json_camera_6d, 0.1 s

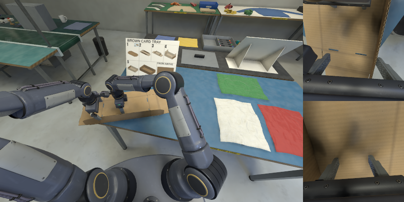R -197 44 744, 0 62 78, -16 -77 61, 70. L -315 51 661, -4 46 89, 16 88 -45, 110. Base. Camera 625, 0 -62 -78
{"right": {"position": [-0.197, 0.044, 0.744], "rotation": [-0.987, 0.126, -0.102, -0.162, -0.774, 0.612], "gripper": 0.070}, "left": {"position": [-0.315, 0.051, 0.661], "rotation": [0.987, -0.124, 0.103, 0.157, 0.880, -0.448], "gripper": 0.110}, "base": [0.000, 0.000, 0.000]}

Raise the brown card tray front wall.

{"right": {"position": [-0.195, 0.053, 0.753], "rotation": [-0.986, 0.135, -0.102, -0.169, -0.771, 0.614], "gripper": 0.071}, "left": {"position": [-0.317, 0.044, 0.670], "rotation": [0.987, -0.126, 0.103, 0.158, 0.888, -0.433], "gripper": 0.110}, "base": [0.000, 0.000, 0.000]}
